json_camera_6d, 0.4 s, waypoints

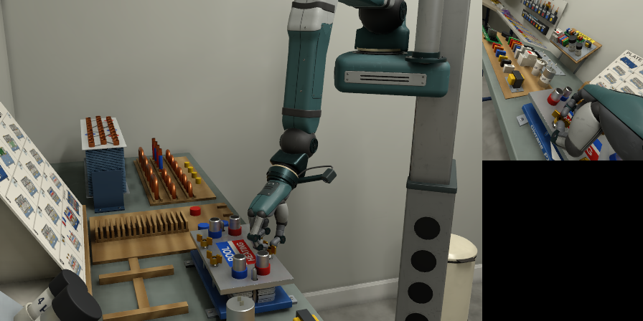R 51 176 1024, 1 100 6, -71 5 -70, 4, tips 18 33 106, 18 60 108, 6 45 63. Base. Camera 526, 0 -96 -28
{"arm": {"position": [0.051, 0.176, 1.024], "rotation": [0.702, 0.037, -0.711, -0.712, 0.047, -0.701], "gripper": 0.004, "thumb": [0.018, 0.033, 0.106], "index": [0.018, 0.060, 0.108], "middle": [0.006, 0.045, 0.063]}, "base": [0.000, 0.000, 0.000]}

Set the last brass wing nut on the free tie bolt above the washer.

{"arm": {"position": [0.052, 0.182, 1.026], "rotation": [0.703, 0.035, -0.710, -0.711, 0.047, -0.702], "gripper": 0.009, "thumb": [0.018, 0.029, 0.107], "index": [0.018, 0.063, 0.108], "middle": [0.006, 0.045, 0.062]}, "base": [0.000, 0.000, 0.000]}
